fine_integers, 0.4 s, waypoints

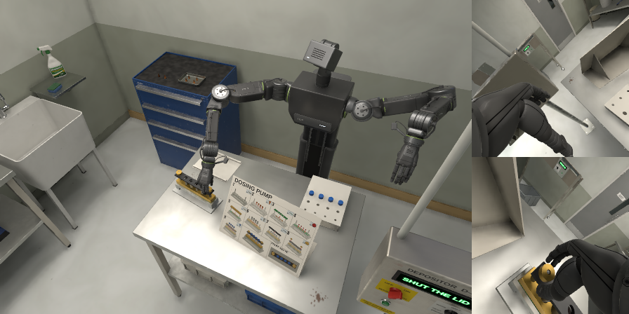R 625 -317 1032, -3 -1 -100, 99 17 -3, 40, tips 12 13 104, 20 66 105, 5 66 105, -8 34 56, -17 32 50. L 391 412 1303, 0 0 -100, -100 0 0, 81, tips 13 10 103, 18 -89 104, 3 -90 105, -11 -90 102, -24 -88 86. Base. Camera 1322 306 2197, -58 -38 -72, -50 87 -5
62490,-31665,103195,-20149,-23893,368,4021,1215,1271,10394,2016,6553,10505,544,6553,10516,-798,3389,5577,-1748,3230,5003,39138,41250,130297,22198,-22200,-4,8060,1264,1036,10329,1774,-8906,10425,332,-8956,10524,-1055,-9011,10210,-2365,-8790,8573,0,0,0

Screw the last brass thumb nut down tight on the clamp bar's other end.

62747,-31748,103266,-13910,-28059,-17,4023,1230,1279,10396,2060,6568,10489,547,6567,10518,-800,3393,5577,-1728,3231,5016,39146,41244,130281,22201,-22201,-14,8060,1263,1037,10329,1774,-8906,10425,331,-8956,10524,-1056,-9011,10210,-2365,-8789,8573,19,-3,-2
